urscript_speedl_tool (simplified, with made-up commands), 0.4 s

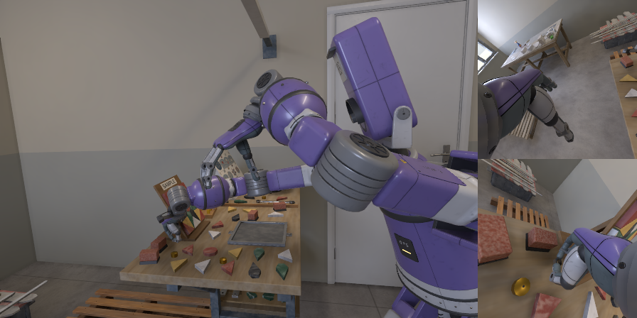R -266 456 1017, 16 98 14, -66 0 75, 5, tips 18 32 106, 18 61 108, 7 44 64, -10 42 57. L -23 137 625, 0 100 0, 95 0 31, 96, tips 15 12 123, 21 -106 124, 4 -106 125, -13 -107 122. Base. Camera 480, -1 15 99, 100 5 0

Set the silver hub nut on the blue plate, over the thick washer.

right: speedl(in_tool([-0.084, -0.080, -0.126, -0.12, 0.01, -0.53]), a=5)
right: rq_move(255)
right: set_thumb([0.000, 0.000, 0.000])
right: set_index([0.000, 0.000, 0.000])
right: set_middle([0.000, 0.003, -0.002])
right: set_ring([0.000, 0.003, -0.004])
left: speedl(in_tool([0.000, 0.000, 0.000, 0.00, 0.00, 0.00]), a=5)
left: rq_move(0)
left: set_thumb([0.000, 0.000, 0.000])
left: set_index([0.000, 0.000, 0.000])
left: set_middle([0.000, 0.000, 0.000])
left: set_ring([0.000, 0.000, 0.000])
set_base([0.000, 0.000, 0.000])
